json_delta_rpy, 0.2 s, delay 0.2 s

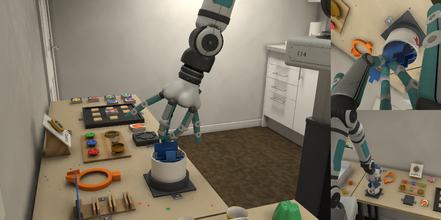R 530 -160 130, 37 -13 -92, 39 92 3, 6, tips 0 -10 147, 101 -33 139, 8 9 147, -8 9 147, -99 -32 140. Base. Camera 919 472 437, -50 -81 -31, -85 53 -1

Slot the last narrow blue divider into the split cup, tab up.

{"arm": {"position": {"x": 42.0, "y": 4.6, "z": 0.6}, "rotation": {"roll": 3.2, "pitch": 6.9, "yaw": -12.6}, "grip": 0.09, "thumb": {"thumb_x": 0.0, "thumb_y": -1.2, "thumb_z": 0.1}}}
